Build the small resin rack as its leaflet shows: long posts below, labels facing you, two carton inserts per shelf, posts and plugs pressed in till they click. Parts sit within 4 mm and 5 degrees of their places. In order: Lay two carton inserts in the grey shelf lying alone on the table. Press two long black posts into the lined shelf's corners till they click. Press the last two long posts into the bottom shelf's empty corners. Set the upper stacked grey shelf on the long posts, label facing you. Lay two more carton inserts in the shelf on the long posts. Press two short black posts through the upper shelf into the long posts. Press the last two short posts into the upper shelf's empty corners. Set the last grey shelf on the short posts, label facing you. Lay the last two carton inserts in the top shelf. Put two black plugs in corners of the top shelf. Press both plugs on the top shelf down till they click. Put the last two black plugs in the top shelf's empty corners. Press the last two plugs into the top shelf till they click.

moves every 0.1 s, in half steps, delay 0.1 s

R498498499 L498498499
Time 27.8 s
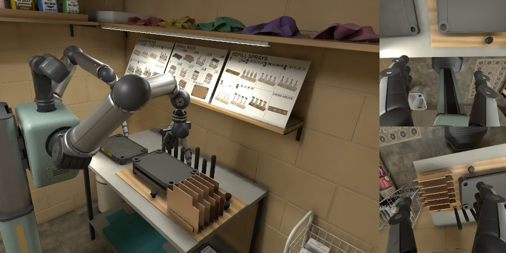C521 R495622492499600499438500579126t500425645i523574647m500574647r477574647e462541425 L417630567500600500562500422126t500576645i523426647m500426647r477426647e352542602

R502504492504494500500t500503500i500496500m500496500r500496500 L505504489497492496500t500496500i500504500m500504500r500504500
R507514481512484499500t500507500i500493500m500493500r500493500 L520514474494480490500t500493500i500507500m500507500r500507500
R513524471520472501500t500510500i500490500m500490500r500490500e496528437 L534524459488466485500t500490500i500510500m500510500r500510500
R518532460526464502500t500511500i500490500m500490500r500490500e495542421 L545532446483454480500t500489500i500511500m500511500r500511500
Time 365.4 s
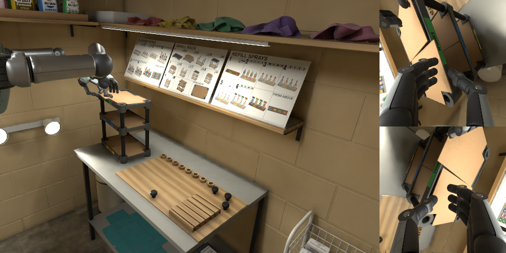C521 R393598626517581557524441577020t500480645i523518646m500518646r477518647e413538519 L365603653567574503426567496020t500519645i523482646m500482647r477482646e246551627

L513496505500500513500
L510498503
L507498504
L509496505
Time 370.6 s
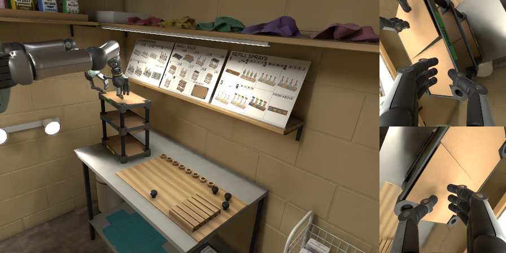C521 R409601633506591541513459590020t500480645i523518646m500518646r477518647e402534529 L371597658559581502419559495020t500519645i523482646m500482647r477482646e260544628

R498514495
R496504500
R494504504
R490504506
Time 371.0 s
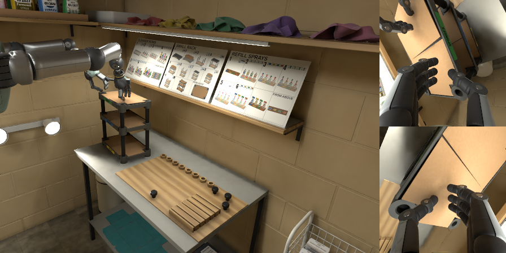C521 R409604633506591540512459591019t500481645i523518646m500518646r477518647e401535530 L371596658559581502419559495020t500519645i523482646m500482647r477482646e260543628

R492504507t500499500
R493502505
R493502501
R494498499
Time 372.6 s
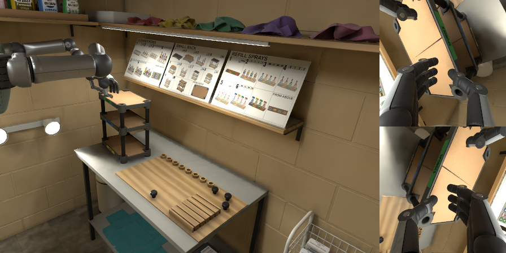C521 R393598627518581556525441577020t500480645i523518646m500518646r477518647e411539520 L370597658559581502419559495020t500519645i523482646m500482647r477482646e260544628

hold
hold
hold
R500498496
hold
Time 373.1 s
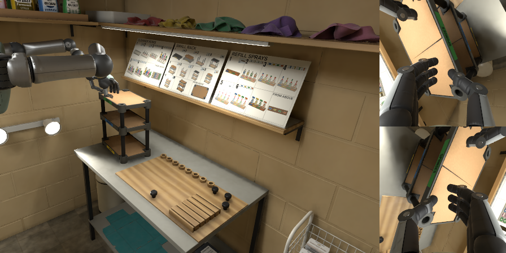C521 R393598627518581556525441577020t500480645i523518646m500518646r477518647e412539520 L371597658559581502419559495020t500519645i523482646m500482647r477482646e260544628

hold
hold
R502490487497494496500 L489496472506508501500
R504482479493486492500 L479498449512516504500
R505486473492482489500 L470512431513522505500
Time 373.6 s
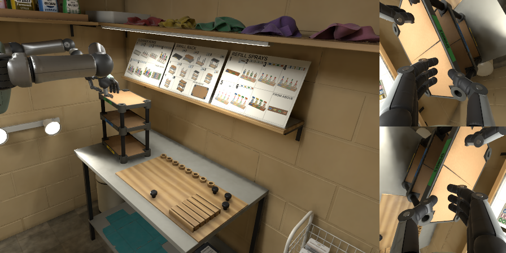C521 R394597626518582555521442579020t500480645i523518646m500518646r477518647e412538520 L369597655558581502419558500020t500519645i523482646m500482647r477482646e258544628

R505498471491480487500 L465528422515524505500
R505506471489476486500 L465536419517526506500
R507506472488476487500 L465536422515526505500e472508497
R509506473488478487500 L465536422515528505500e470504496
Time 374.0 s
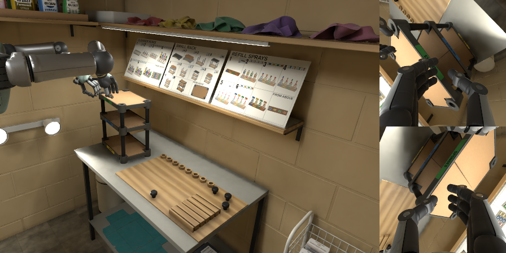C521 R395597620517584552502447585020t500480645i523518646m500518646r477518647e414536517 L361603638555583502419554522020t500519645i523482646m500482647r477482646e250546627

R507506472490478488500 L464536421515528505500
R506506470490476488500 L462536416514528507500
R506506470490476488500 L463534418514526507500
R505504476492482489500 L471528434513522505500
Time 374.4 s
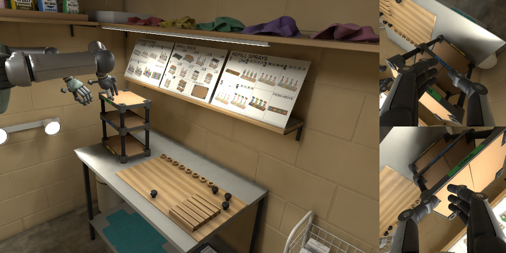C521 R396599615516586548482455587020t500480645i523518646m500518646r477518647e416534514 L353611622552585501423546545020t500519645i523482646m500482647r477482646e243548626

R503502481493486492500 L479522449509516505500
R501502489496492496500 L488512471505510503500
R503500495
hold
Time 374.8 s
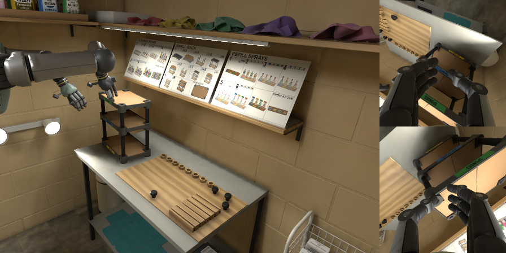C521 R397600612516587546472460587020t500480645i523518646m500518646r477518647e417533513 L349616613550586501428541555020t500519645i523482646m500482647r477482646e241550626

hold
hold
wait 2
L501500498
hold
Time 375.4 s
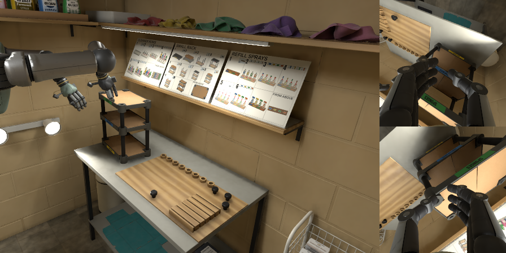C521 R397600612516587546472460587020t500480645i523518646m500518646r477518647e417533513 L349616613550587501428541555020t500519645i523482646m500482647r477482646e241550626

hold
hold
B501498499
B505493496
B510486491
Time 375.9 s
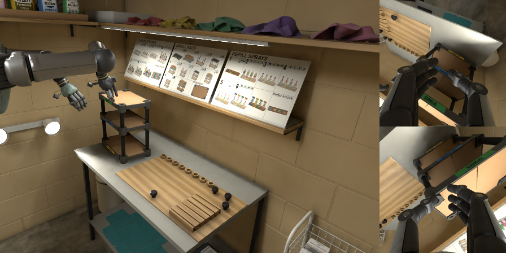C521 R397600612516587546472460587020t500480645i523518646m500518646r477518647e417533513 L349616613550586501428541555020t500519645i523482646m500482647r477482646e241550626

B515477485
B519470480
B523464476
B527457472
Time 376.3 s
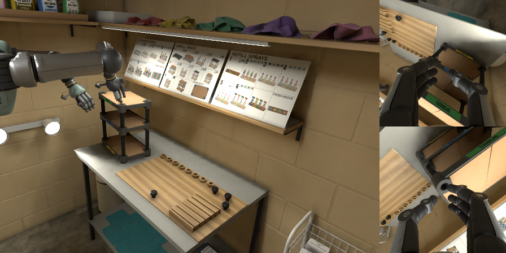C521 R413600606518587545476460588020t500480645i523518646m500518646r477518647e429533506 L365616609550586499430542558020t500519645i523482646m500482647r477482646e259550626

L500496496 B529453470
B532448467
B534445465
R500498496 B535443463
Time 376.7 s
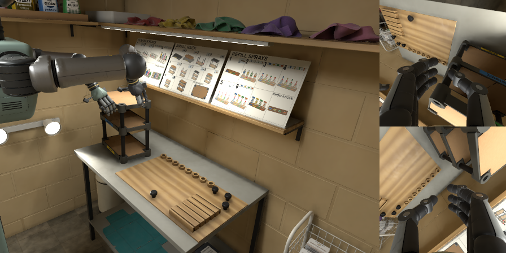C521 R447600589522587543484460590020t500480645i523518646m500518646r477518647e454533488 L400616597550586494436541564020t500519645i523482646m500482647r477482646e295550624

B536441461
B537441461
B536442463
B533446465
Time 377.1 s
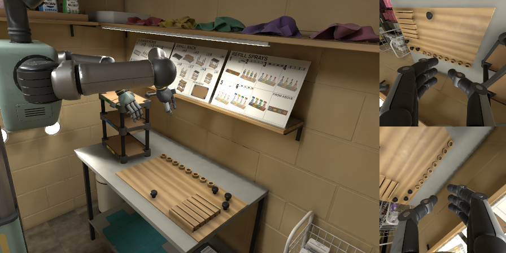C521 R488600565527587540495460591020t500480645i523518646m500518646r477518647e482533464 L442616578549587488444541571020t500519645i523482646m500482647r477482646e340550617

B532448466
B530452468
B526458473
B523464476
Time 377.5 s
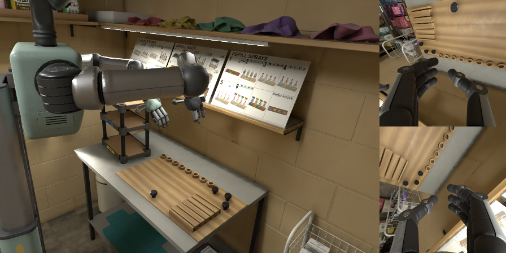C521 R521600539531587537504459591020t500480645i523518646m500518646r477518647e505533439 L477616556547587484451541577020t500519645i523482646m500482647r477482646e379550606

B519471481
B515478485
B510485490
B504493495
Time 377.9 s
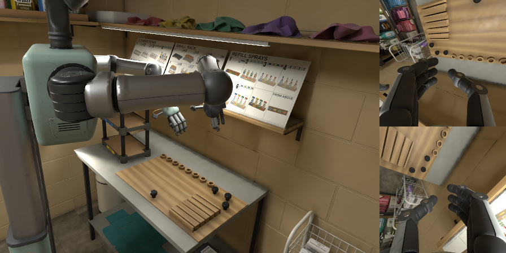C521 R540600521533587536510459591020t500480645i523518646m500518646r477518647e517533423 L497616542546587481456541580020t500519645i523482646m500482647r477482646e402550598

hold
hold
hold
hold
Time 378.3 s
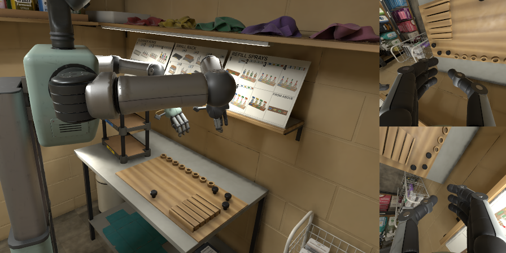C521 R541599519534587535511459591020t500480645i523518646m500518646r477518647e518533421 L498616540546587480457541580020t500519645i523482646m500482647r477482646e405550597

hold
hold
hold
hold
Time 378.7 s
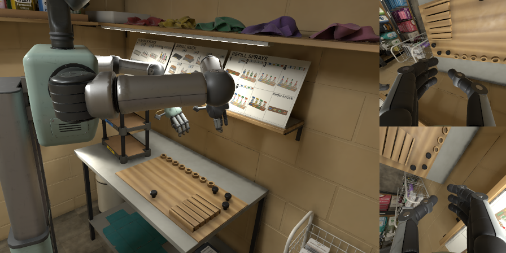C521 R542600519534587535511460591020t500480645i523518646m500518646r477518647e518533421 L499616540546587480457541580020t500519645i523482646m500482647r477482646e405550596

hold
hold
R499504497 L499504497
R500516496e499518502 L500514496e505518498
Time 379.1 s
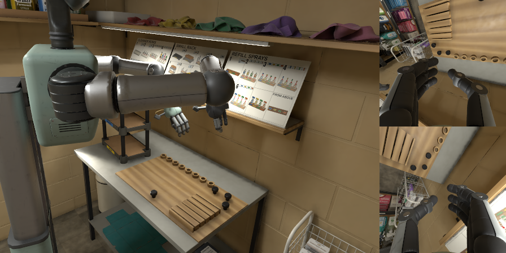C521 R541600520534587535511460591020t500480645i523518646m500518646r477518647e518533421 L498616540546586480457541580020t500519645i523482646m500482647r477482646e405550597

R500530496e499534502 L500528496e505532498
R499540497e499544502 L499542497e503542499
R499548497e501548503 L498550499e503546499
R497550496e499548502 L496548498e503548499
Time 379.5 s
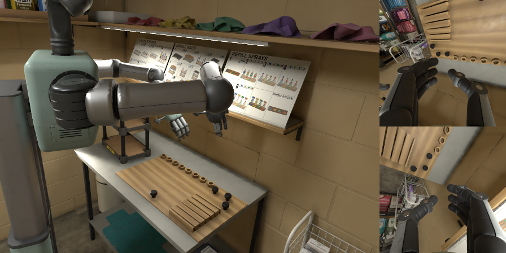C521 R542606519534587535511459591020t500480645i523518646m500518646r477518647e518539421 L499622540546586480457541580020t500519645i523482646m500482647r477482646e405556596

R497544496e499546502 L499542497e503546499
R497538496e499544502 L499540497e504544500
R497540496e499546502 L497540496e504544500
R499542497e500546504 L497540496e503546499
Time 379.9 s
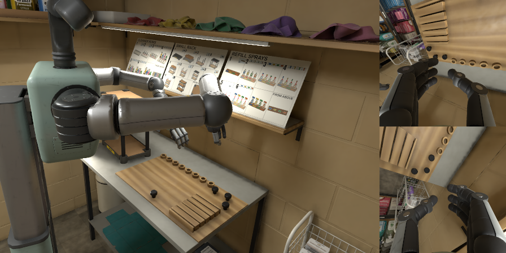C521 R541617519534587535511460591020t500480645i523518646m500518646r477518647e518549421 L498633541546587480457541580020t500519645i523482646m500482647r477482646e405566596

R499540497e500544504 L499540497e505544498
R499540497e499544502 L499542497e505544498
R497540496e499546502 L499542497e504544500
R497536496e499542502 L499536497e504542500
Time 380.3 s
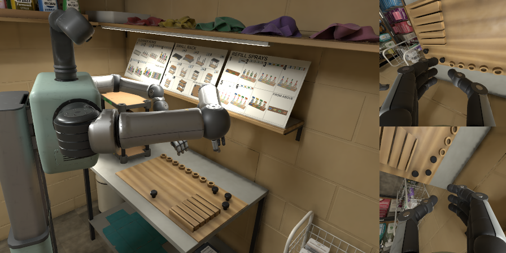C521 R541626519534587535511460591020t500480645i523518646m500518646r477518647e518559421 L498642540546587480457541580020t500519645i523482646m500482647r477482646e405576596

R499524497e498532504 L499522497e505532498
Le505518498
L499500497
R497498496
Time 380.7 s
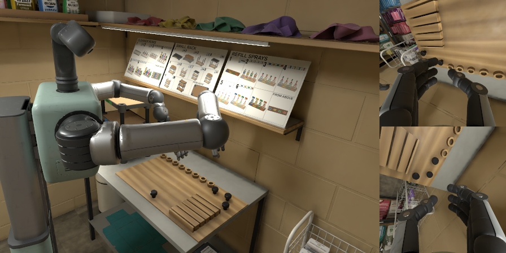C521 R542632519534587535511460591020t500480645i523518646m500518646r477518647e518565421 L498648540546587480457541580020t500519645i523482646m500482647r477482646e405582597

hold
hold
R504524493495490497500t500498500i500502500m500502500r500501500 L516516499507512499500t500502500i500498500m500498500r500498500
R507550486488480496500t500495500i500505500m500505500r500505500 L536532500513524500500t500506500i500494500m500495500r500494500
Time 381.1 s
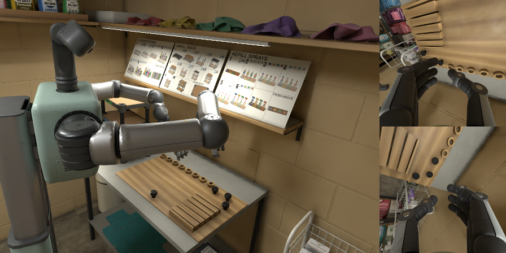C521 R541632519534587535511460591020t500480645i523518646m500518646r477518647e518565421 L498648540546586480457541580020t500519645i523482646m500482647r477482646e405582596

R510572480483470494500t500492500i500509500m500508500r500508500 L554548500518534500500t500509500i500491500m500491500r500491500
R512584477479464492500t500489500i500511500m500511500r500511500 L564558501523542498500t500511500i500489500m500489500r500489500
R513590475479462492500t500490500i500510500m500510500r500510500 L566560502525546499500t500510500i500490500m500490500r500490500
R513592475479460492500e498528508 L569560501525546499500e546508480
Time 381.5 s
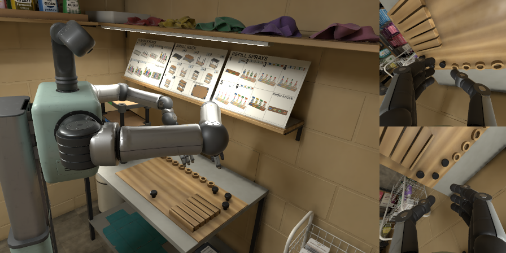C521 R543646516531590531490471595033t500474645i523525646m500525646r477525647e519571421 L509658541542589481478530593035t500527645i523475646m500474647r477474646e416586592

R514590476479460494500 L572558500523546498500m500497500
R514590476479460494500t500498500 L573558501525546499500
R517590475480458495500 L574558499523546498500
R518586473482460495500t500499500 L572558500521544499500
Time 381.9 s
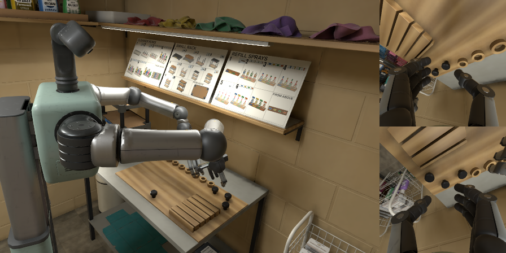C521 R547667511527593524460488591047t500467645i523531646m500532646r477531647e518577423 L525672541536592483513514598047t500533645i523468646m500468647r477468646e434588583

R515568479485468495500 L559546498518536500500
R508552484488476496500 L544530497514526498500
R503524490495488497500 L521514499508514497500
R497506496 L504502500
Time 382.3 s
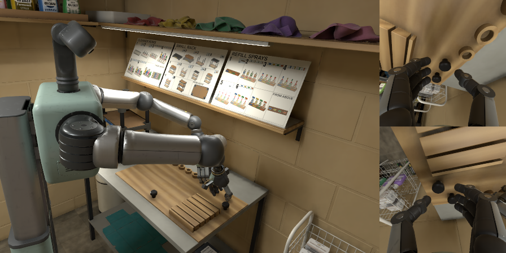C521 R550683507523595520438499578047t500467645i523532646m500532646r477532647e517583427 L539683541531594485540501592048t500533645i523468646m500468647r477468646e448590570

hold
hold
hold
R499498497
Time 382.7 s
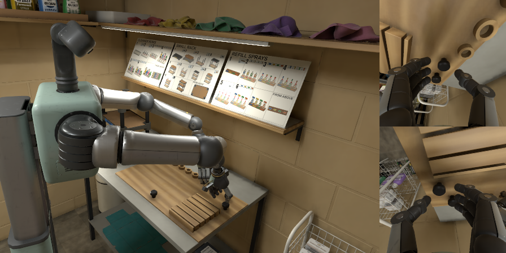C521 R550684506524595519437500578047t500467645i523532646m500532646r477532647e517584427 L540683541532594486541500591048t500533645i523468646m500468647r477468646e449590569

hold
hold
L497498501
hold
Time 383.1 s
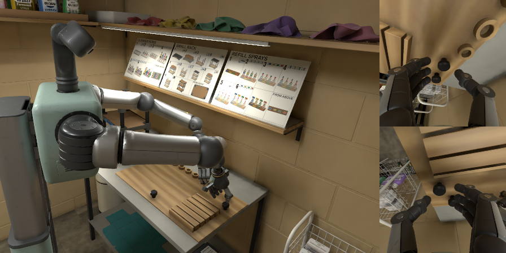C521 R550684506524595519437500578047t500467645i523532646m500532646r477532647e517584426 L540683541532594486541500591048t500533645i523468646m500468647r477468646e449590569

hold
hold
R509512496500498500500 L511514496
R518528496 L523528494
R514534498e491518522 L521534493
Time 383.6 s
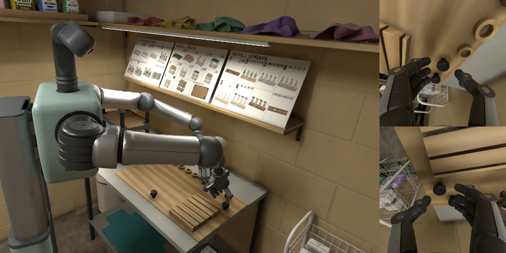C521 R551685506524595520436500577047t500467645i523532646m500532646r477532647e517584427 L541685542532594486541500591048t500533645i523468646m500468647r477468646e450591567

R510532503 L514532494
R507532504 L510530494
R504530506 L507528495
R501518503 L504516497
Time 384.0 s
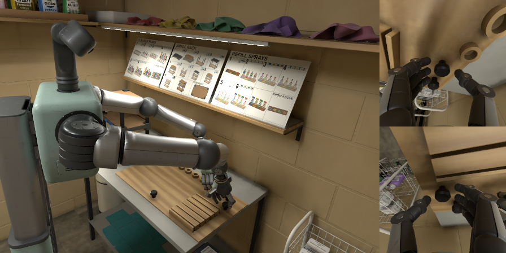C521 R554693506523595520436500577047t500467645i523532646m500532646r477532647e515588430 L545692540531594485541500591048t500533645i523468646m500468647r477468646e454595560

L499504497
hold
hold
hold
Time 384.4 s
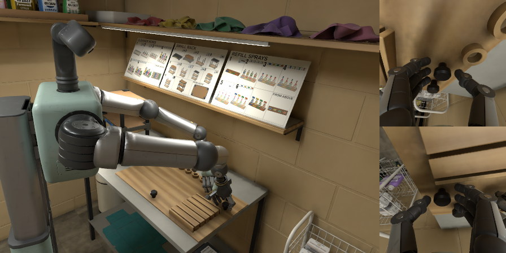C521 R555696507523595520436500577047t500467645i523532646m500532646r477532647e514590432 L546695540531594486541500591048t500533645i523468646m500468647r477468646e455596558

hold
R500498500
L497496501
hold
hold
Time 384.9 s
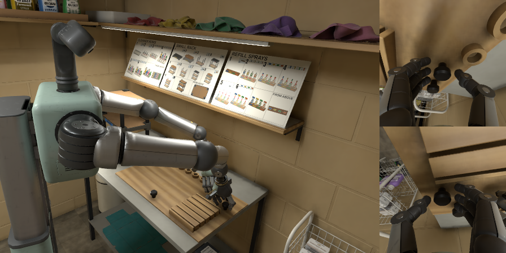C521 R555696507524595520436500577047t500467645i523532646m500532646r477532647e514590432 L546695540532594486541500591048t500533645i523468646m500468647r477468646e455596558

L496498498
hold
Rt500504500i500497500m500497500r500496500 Lt500497500i500503500m500504500r500503500
Rt500505500i500495500m500496500r500495500 Lt500495500i500505500m500505500r500506500
Rt500505500m500496500r500494500 Lm500505500r500509500
Rt500505500i500495500m500496500r500494500 Lt500495500i500505500m500505500r500504500
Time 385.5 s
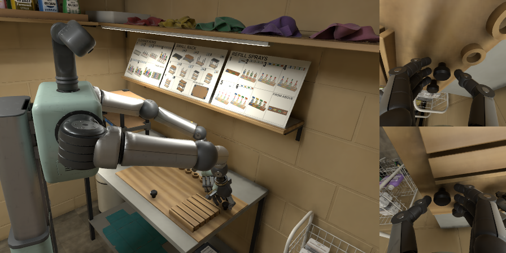C521 R555696507524595520436500577044t500469645i523530646m500530646r477529647e514590432 L546695540532594486541500591044t500532645i523470646m500471647r477470646e455596558

Rt500505500i500495500m500496500r500495500 Lt500495500i500505500m500505500r500504500
Rt500505500m500496500 Li500505500r500503500
Ri500497500m500496500 Li500501500m500501500r500501500
Rt500506498m500498500r500497499 Lt500490497i500504499m500505498r500505499
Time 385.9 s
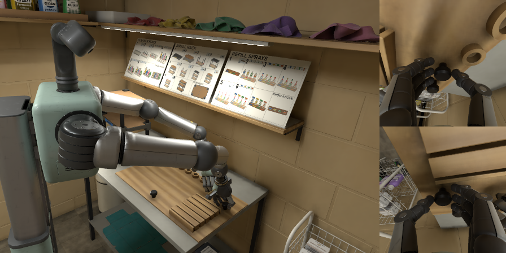C521 R555696507524595520436500577035t500474645i523524646m500526646r477523647e514590432 L546695540532594486541500591034t500527645i523476646m500475647r477476646e455596558

Rt500512496i500495499m500494499r500494498 Lt500489497i500504499m500506498
Rt500513495r500493498 Lt500494498i500502499m500505498r500503499
R496486498t500509497i500497499m500493498r500496499 L496486498t500495499i500502500m500508499r500502500
R496466498t500506499i500498500m500492498r500498500 L494466499m500510498r500503500
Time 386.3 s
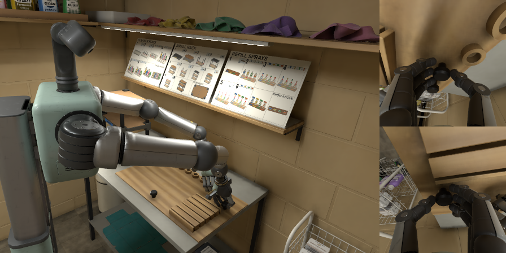C521 R555696507524595520436500577032t500478644i523520646m500528647r477518645e514590432 L546695540532594486541500591031t500523644i523479646m500474647r477479646e455596558

R496442489500496500500t500503500m500492498 L481444502t500494499
R496424473500492500500t500502500i500501500r500500501 L460426504i500501500
R495414462500490500500t500501500m500494499r500501501 L444416510t500494499m500508499
R493408456499490502500t500501500i500503500e516440445 L436410511t500495499m500506499r500501500e452448563
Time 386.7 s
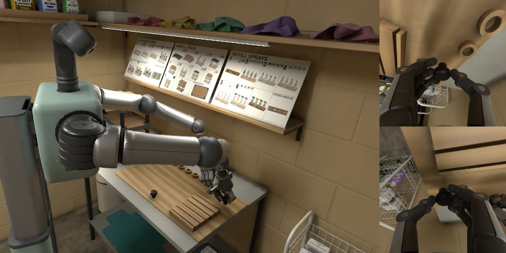C521 R555685505523595520434500575032t500478644i523519646m500528647r477517646e517583426 L542684541532594486541500591031t500524644i523480646m500475647r477480646e450591567

R491408455499488502500t500500501m500495499r500502500e513440448 L435410510
R493408456500488500500i500502501 L436410511t500497499i500499500r500499500
R495408457500488500500m500496499r500502500 L436408511t500498500m500505499
R493410456499488502500t500501499 L437410509t500499500i500498501
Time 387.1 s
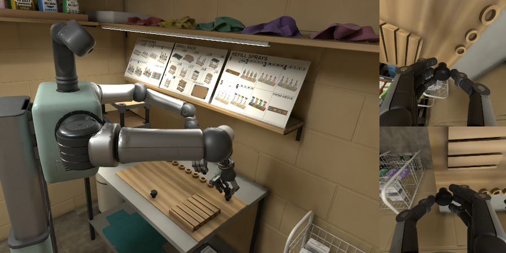C521 R553665496521595522428500569033t500476645i523521646m500527647r477519646e520570412 L528664544533594486541499591031t500524645i523480646m500475647r477480646e438580581

R489406463499488502500i500501500 L438408502m500504499
R485406472497488501500t500501499m500498500e493448470 L443408494t500499500
R479406485497488501500e490444484 L449406481i500499500r500499501
R473408500499488502500t500502499i500499500m500496499 L456406467498500504500t500500499e485430504
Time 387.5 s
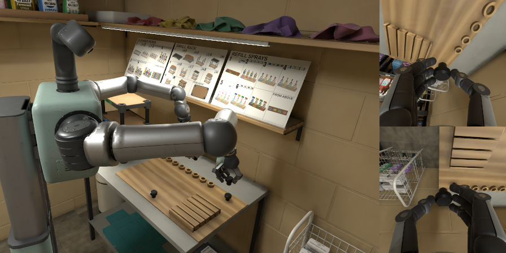C521 R551644488519595524422500562034t500475645i523522646m500527647r477520646e519559401 L515644545533594486541499591032t500525645i523478647m500475647r477479646e427571588

R470406512500488500500t500504499m500495499r500499500 L460404455i500499500r500499500e492410494
R464408518500488500500e485442512 L466406447t500499500m500503499e498412486
R461408523500488500500i500499500m500495499e479434519 L468410444t500497500m500504499r500501500e501418480
R461408525500488500500e478436520 L468408444t500494499i500502500m500506499r500502500e497416476
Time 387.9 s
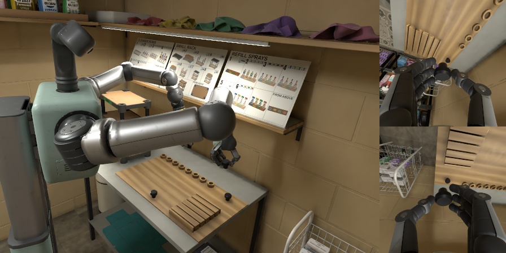C521 R545625490517595525416500555033t500476645i523522646m500526647r477519646e516547400 L507624536532594486541500591033t500526645i523478647m500476647r477478646e424554588

R461410525500488500500m500496499e474434520 L468410444t500492498i500503499r500503499e496422473
R461410523500488500500t500502499e471438521 L468412444t500494498r500502499e491424469
R465418520500488500500t500502500e472446520 L472418450500500500500t500496499i500501500e490434470
R471430517500490500500i500501500m500497499r500501500e471448517 L475430456t500498499m500505498e488440471
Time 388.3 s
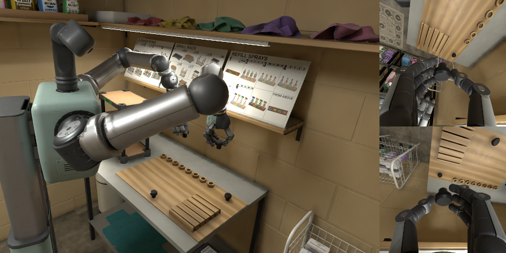C521 R537605495514595527412500547033t500476645i523521646m500526647r477519646e510532404 L500605524532594486541500591031t500524645i523480646m500475647r477480646e422536583

R481458511e479466514 L483456471t500498500i500499501m500505499r500499501e490456479
R491480504e491486509 L493480487t500499500i500499500e495478488
Rt500502499 L499496497i500499500
Lm500504499
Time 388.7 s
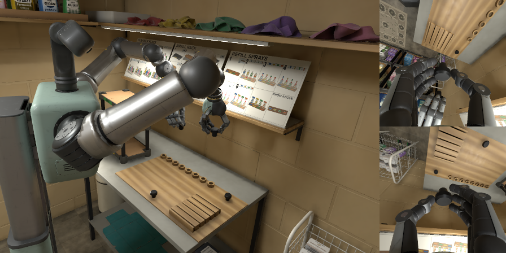C521 R532595498513595527410500543033t500475645i523522646m500527646r477520646e506524406 L496595518532594486541499591032t500525645i523479647m500475647r477479647e419526578

Rm500497500 Li500499500
R496498498m500496499
Rt500503499i500499500m500495499r500499500
R495496497t500504499m500494499 L497498496t500499500
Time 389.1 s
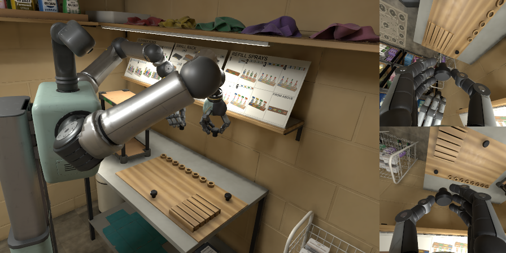C521 R533595498513595527410500543033t500476645i523522646m500527647r477520646e506524406 L496595518531594486541500591032t500525645i523478646m500476647r477479647e419526578

R496498498 L497498496
hold
Rm500496499 Lm500503499
Rt500503500
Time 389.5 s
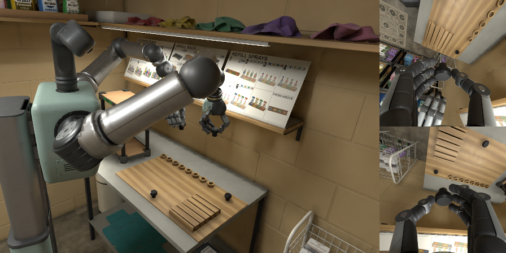C521 R533595498513595527410500543033t500476645i523521646m500526647r477519646e506524406 L496595518532594486541500591032t500526645i523478646m500476647r477479647e419526578

R496498498t500502500
Rm500496499 B499504501
Ri500501500m500497499r500501500 B498511504
Rt500502499 B496520507
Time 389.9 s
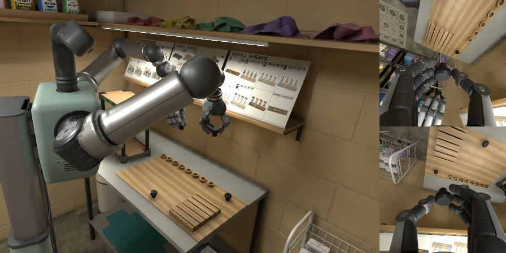C521 R532595499513595528410500543033t500475645i523521646m500526647r477519646e505524406 L496595518531594486541500591032t500526645i523478646m500476647r477479647e419526579

R492498507500498500500 B495528510
Rt500501500m500497500 B493535513
Rt500502499m500496499 B491542515
Rt500503499i500499500m500495499r500499500 B490548517
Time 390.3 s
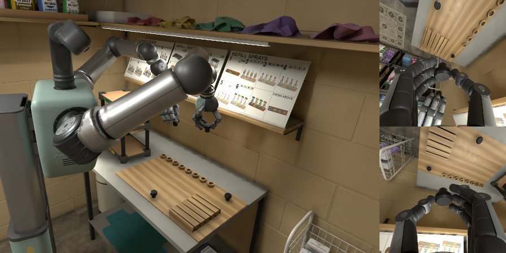C521 R524595512512595529408499539033t500475645i523522646m500526647r477520646e500524419 L487595530532594487539499592032t500526645i523478646m500476647r477479647e408526589

Rt500504499 B489554520
B488558521
B487562522
Rm500496499 B486565523
